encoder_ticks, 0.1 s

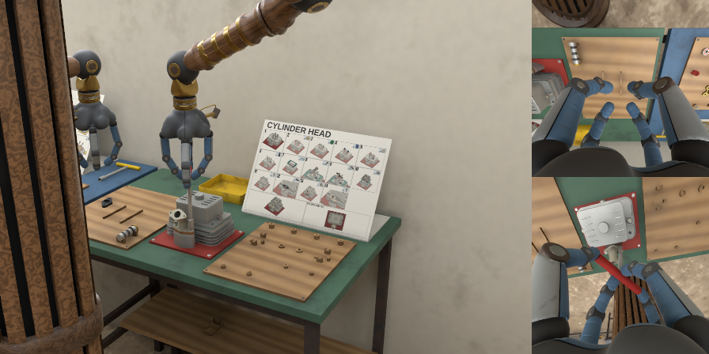R joints -9 80 -121 96 75 -61 -122, 418 211 216, 0 0 -100, -60 -80 0, 103, tips 0 -61 178, 14 0 178, 0 61 178, -13 0 178. L joints -49 -49 60 121 41 -91 -24, 313 530 190, 0 0 -100, -91 42 0, 42, tips 0 31 179, 31 0 179, 0 -30 179, -31 0 179. Torso joints 661. Base. Camera -438 -1083 807, 61 70 -36, 75 -66 0
1948,2955,674,3135,2901,1355,657,103,0,-61,178,14,0,178,0,61,178,-13,0,178,1488,1490,2729,3424,2510,1017,1780,42,0,31,179,31,0,179,0,-30,179,-31,0,179,661,0,0,2048

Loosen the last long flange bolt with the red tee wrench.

1949,2964,673,3142,2909,1358,679,88,1,-32,169,-22,-1,150,3,20,164,18,0,154,1488,1490,2729,3424,2510,1017,1780,42,0,31,179,31,-1,179,0,-30,179,-31,0,179,661,0,0,2048
